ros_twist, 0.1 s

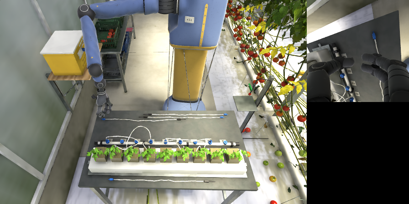R 733 -616 916, 32 0 -95, -93 20 -31, 17, tips 0 -21 159, 15 19 160, -15 19 160. Base. Camera 1507 -84 2056, -63 -13 -77, -15 99 -4

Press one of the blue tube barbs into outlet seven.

twist: {linear: {x: -0.079, y: -0.064, z: -0.041}, angular: {x: -0.15, y: 0.49, z: 0.48}}
gripper: {position: 0.017}
thumb: {thumb_x: 0.000, thumb_y: 0.000, thumb_z: 0.000}
index: {index_x: 0.000, index_y: 0.000, index_z: 0.000}
middle: {middle_x: 0.000, middle_y: 0.000, middle_z: 0.000}
cmd_vel: {linear: {x: 0.000, y: 0.000}, angular: {z: 0.00}}
